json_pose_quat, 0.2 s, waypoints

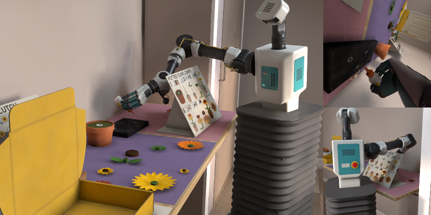R 566 -485 111, 55 -74 -39, 73 65 -20, 29, tips 15 24 124, 21 68 125, 4 68 125, -12 64 122, -28 64 109. Base. Camera 1810 976 573, -69 -68 -24, -70 71 2
{"arm": {"position": [0.566, -0.485, 0.111], "rotation": [0.465, 0.290, 0.781, -0.299], "gripper": 0.029, "thumb": [0.015, 0.024, 0.124], "index": [0.021, 0.068, 0.125], "middle": [0.004, 0.068, 0.125], "ring": [-0.012, 0.064, 0.122], "little": [-0.028, 0.064, 0.109]}, "base": [0.000, 0.000, 0.000]}

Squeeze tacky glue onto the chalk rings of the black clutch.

{"arm": {"position": [0.566, -0.485, 0.112], "gripper": 0.014, "thumb": [0.015, 0.039, 0.121], "index": [0.021, 0.060, 0.123], "middle": [0.004, 0.064, 0.124], "ring": [-0.012, 0.060, 0.121]}}
